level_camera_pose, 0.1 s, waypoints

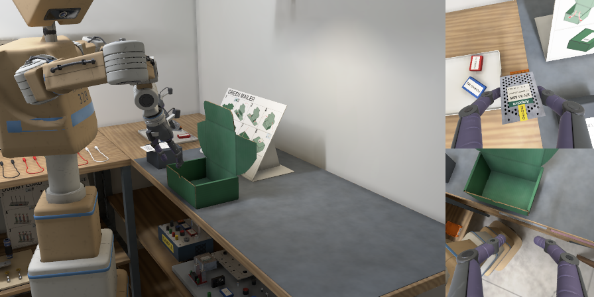R -167 477 1387, 20 92 33, 71 9 -70, 48, tips 0 -33 146, 0 32 146. L -240 539 2063, 44 87 22, 38 5 -93, 53, tips 0 34 145, 0 -36 146. Base. Camera 659, -1 30 95, 100 2 0
R458619597520592533571509430048t500500500i500500500 L440635766544587522538505407053t500500500i500500500 B500500500

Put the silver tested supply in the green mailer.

R458619597520592533571509430049 L442633743543589517532503405038t500476493i500536489
